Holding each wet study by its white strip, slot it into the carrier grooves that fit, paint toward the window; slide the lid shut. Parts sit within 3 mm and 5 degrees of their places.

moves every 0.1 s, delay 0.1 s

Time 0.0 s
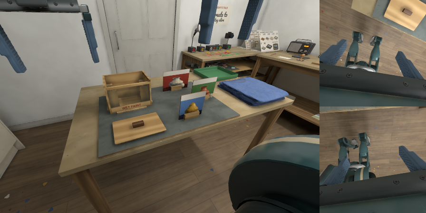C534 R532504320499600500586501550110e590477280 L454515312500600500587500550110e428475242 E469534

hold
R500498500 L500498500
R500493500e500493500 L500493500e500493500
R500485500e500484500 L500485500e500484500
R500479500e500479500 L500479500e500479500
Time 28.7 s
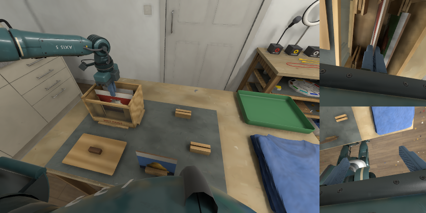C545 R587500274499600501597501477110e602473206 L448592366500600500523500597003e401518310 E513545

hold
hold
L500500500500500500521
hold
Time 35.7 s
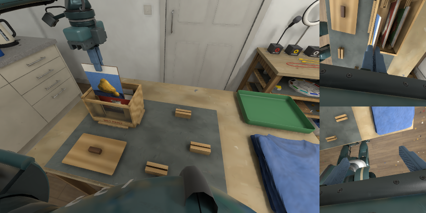C545 R587500274499600501597501477110e602473206 L448550352501600499524501597003e395506299 E513545

L489500513
hold
hold
hold
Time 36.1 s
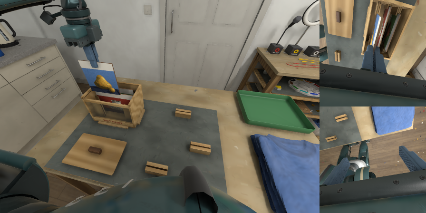C545 R587500274499600501597501477110e601473206 L445550356501600500524500597003e395506300 E513545

hold
hold
L501506502
L502513503
L501520502
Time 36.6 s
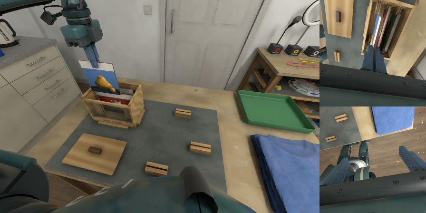C545 R587500274499600501597501477110e601473206 L445552356501600500524500597003e395507301 E513545

L500524501
L500524500e497505500
L500521500
L500516500
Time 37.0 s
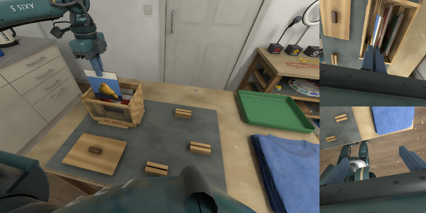C545 R587500274499600501597501477110e602473206 L446562356501600500524500597003e394510301 E513545

L500513499
L500511499
L500508500
L500504501
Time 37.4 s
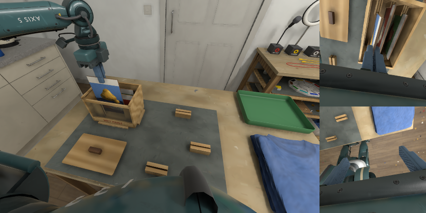C545 R587500274499600501597501477110e602473206 L446567356501600500524500597003e394512301 E513545

L500501500
L500500500
hold
L500502500
L500511500
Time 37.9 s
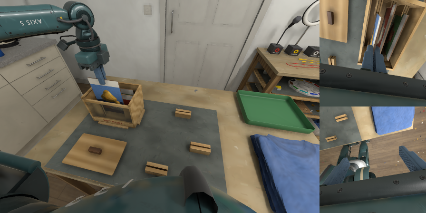C545 R587500274499600501597501477110e602473206 L446568356501600500523500597003e394512302 E513545

L500521500
L500528500
L500532500
L499533500
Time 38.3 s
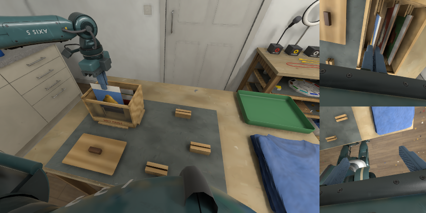C545 R587500274499600501597501477110e602473206 L446578356501600500524500597003e393516303 E513545

L499531500e501507503
L500524500
L500518500
L500512500
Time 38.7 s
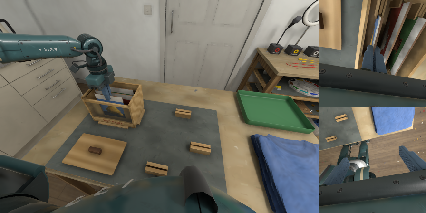C545 R587500274499600501597501477110e602473206 L445590356501600500523500597003e394519304 E513545

L500507500
hold
L500501500
hold
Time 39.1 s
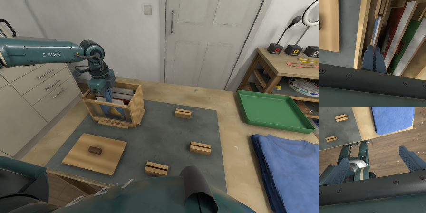C545 R587500274499600501597501477110e601473206 L446592356501600500523500597003e394520304 E513545

hold
L500501500500500500519
hold
hold
hold
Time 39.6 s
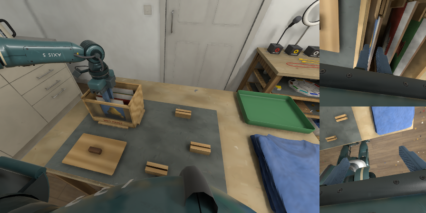C545 R587500274499600501597501477110e602473206 L446593356501600500523500597022e394520304 E513545

hold
hold
hold
hold
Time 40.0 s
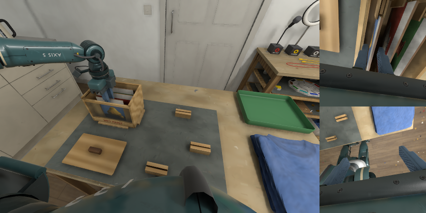C545 R587500274499600501597501477110e602473206 L446593356501600500523500597022e394520304 E513545

L500484500
L500468500
L499463495
L497469487
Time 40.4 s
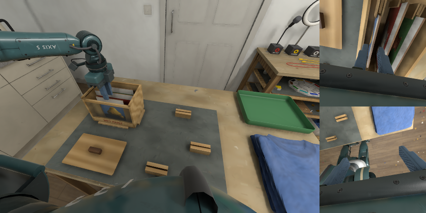C545 R587500274499600501597501477110e601473206 L445582355501600500523500597022e393517302 E513545

L495479475
L492489465e479501477
L490499456e475507472
L489507452e475513470
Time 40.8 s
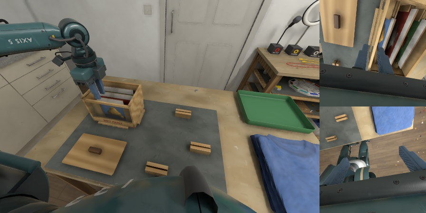C545 R587500274499600501597501477110e602473206 L442576341501600500523500597022e384517293 E513545

L489517452
L491526456
L492535463
L493542470
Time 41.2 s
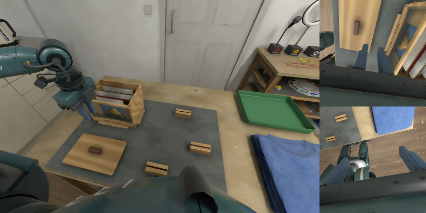C545 R587500274499600501597501477110e602473206 L438587322501600500523500597022e375527281 E513545

L494546476
L495544479
L496538483
L497528488
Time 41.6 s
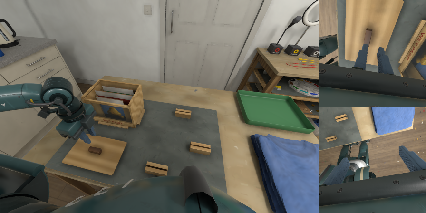C545 R587500274499600501597501477110e602473206 L435605313501600500523500597022e372533275 E513545

L499515493
hold
hold
hold
L500508500500500500510
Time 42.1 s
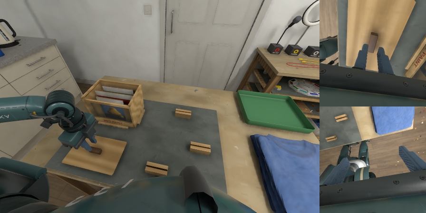C545 R587500274499600501597501477110e601473206 L435609311501600500523500597022e372534275 E513545

Re500500499 L500516500e501505504
L500520500
L500520499
L500516500
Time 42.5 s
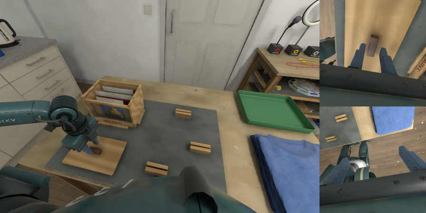C545 R587500274499600501597501477110e601473206 L435616311501600500523500597032e373536277 E513545

L500511500
L500506500
hold
hold
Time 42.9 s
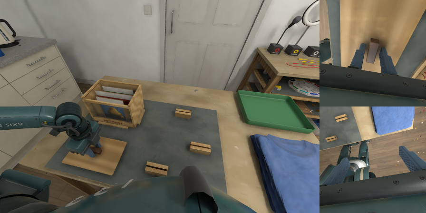C545 R587500274499600501597501477110e601473206 L435620311501600500523500597032e374536279 E513545

hold
L500500500500500500468
hold
hold
hold
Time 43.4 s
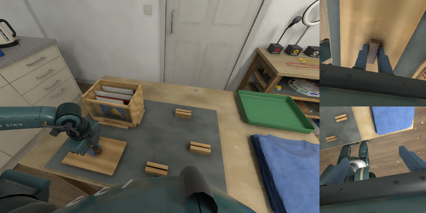C545 R587500274499600501597501477110e601473206 L435620311501600500523500597018e374536279 E513545

hold
hold
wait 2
L500485500
L501470502
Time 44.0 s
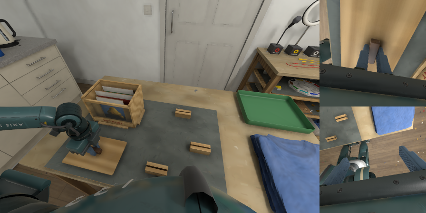C545 R587500274499600501597501477110e601473206 L435618311501600500523500597017e373536277 E513545

L502460507
L503456512
L504456517
L505457521
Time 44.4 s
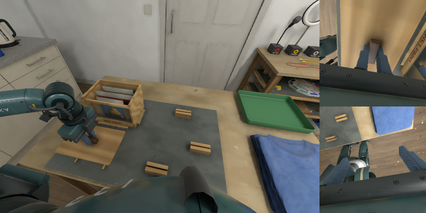C545 R587500274499600501597501477110e601473206 L436600316501600500523500597017e373534276 E513545

L505462525
L505470526
L505480524
L505489520
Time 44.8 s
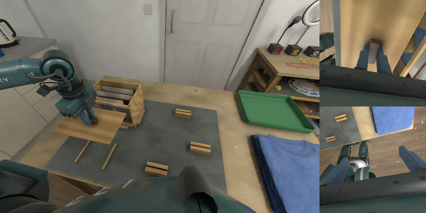C545 R587500274499600501597501477110e601473206 L438586326501600499523500597017e376529284 E513545

L503496512
L501499504
hold
hold
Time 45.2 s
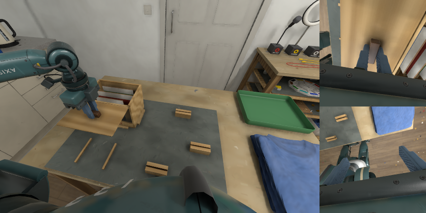C545 R587500274499600501597501477110e601473206 L439585330501600500524500597017e378529286 E513545

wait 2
L500500502
L500500504
L501500505e502495503
L502500505
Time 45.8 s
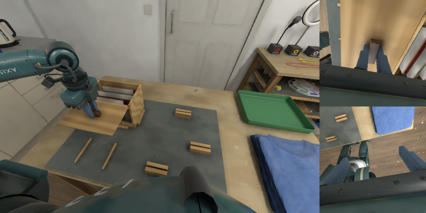C545 R587500274499600501597501477110e602473206 L439585331501600500523500597017e378528287 E513545

L502500505
L501500505
hold
hold
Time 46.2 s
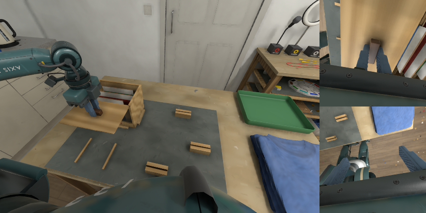C545 R587500274499600501597501477110e602473206 L440586333501600500523500597017e379527288 E513545

hold
L502500510
L505500520
L507500530
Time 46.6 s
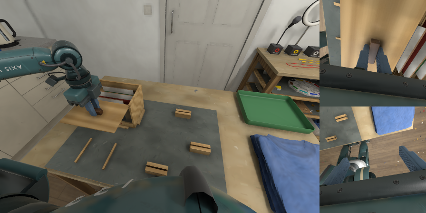C545 R587500274499600501597501477110e602473206 L441586336501600500524500597017e381527292 E513545

L508500534
L508500537
L508500538
L508499535e522493521
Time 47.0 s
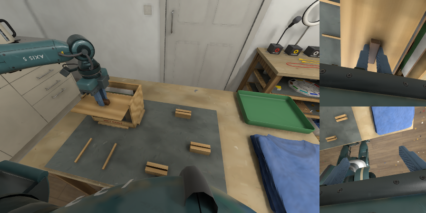C545 R587500274499600501597501477110e602473206 L444586350501600499523501597017e390525301 E513545

L507499530
L505499523
L503499516
L502499510
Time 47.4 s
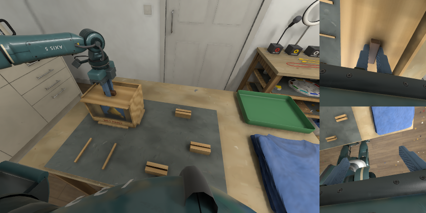C545 R587500274499600501597501477110e601473206 L447585362501600499523500597017e397523307 E513545

L502499506
hold
hold
hold
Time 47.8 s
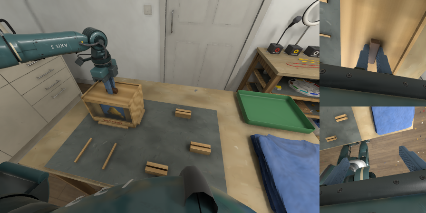C545 R587500274499600501597501477110e601473206 L448585365501600500523500597017e398523308 E513545

L500500500500500500515
hold
hold
hold
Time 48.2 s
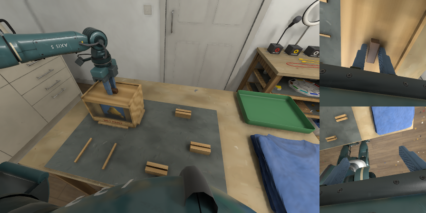C545 R587500274499600501597501477110e601473206 L448585365501600500523500597032e398523308 E513545

hold
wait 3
L500487500500500500540
L500473499500500500540
L499462495500500500540
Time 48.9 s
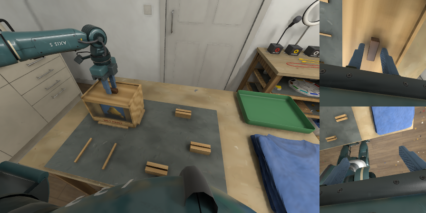C545 R587500274499600501597501477110e601473206 L448580364501600500524500597045e398522308 E513545

L497459491500500500540
L496461484500500500540
L496465479500500500540
L495473479500500500538
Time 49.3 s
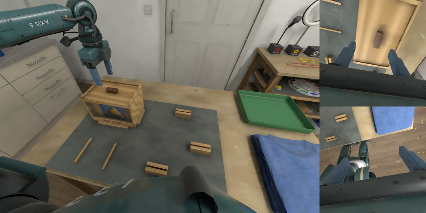C545 R587500274499600501597501477110e601473206 L446563358501600500524499597081e394517304 E513545

L496481484
L498491491
hold
L500500500
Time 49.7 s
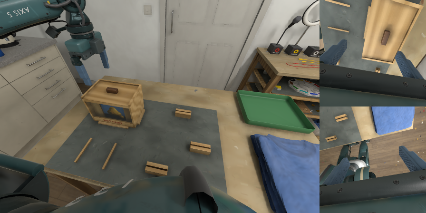C545 R587500274499600501597501477110e601473206 L445558354501600501524499597110e392516301 E513545

hold
hold
hold
hold
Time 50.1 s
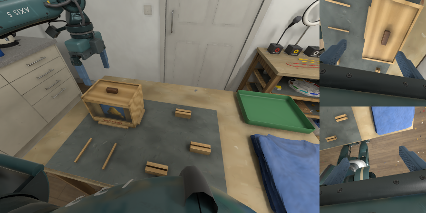C545 R587500274499600501597501477110e601473206 L445558354501600500524499597110e392516301 E513545

hold
hold
hold
hold
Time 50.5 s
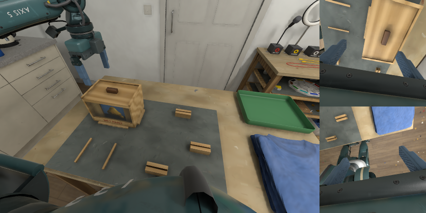C545 R587500274499600501597501477110e601473206 L445558354501600500524499597110e392516301 E513545

done
